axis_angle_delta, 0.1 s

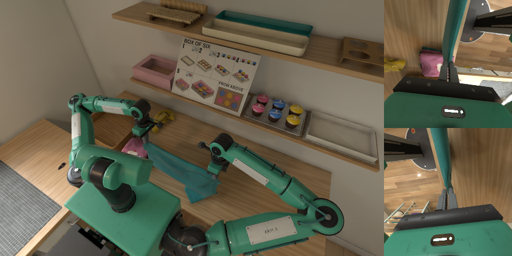R 366 -199 303, -10 -1 -99, 99 0 -10, 5. L 372 195 305, -10 0 -100, -100 0 10, 3. Base. Camera -44 -307 1091, 58 32 -75, 48 -87 0

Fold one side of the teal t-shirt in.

right position: 2.7 0.0 -2.2; rotation: 0.14 -0.99 0.00 1.3; gripper: 0.7
left position: 2.8 0.0 -2.2; rotation: -0.04 -1.00 0.03 1.6; gripper: 0.1
base: 0.0 0.0 0.0
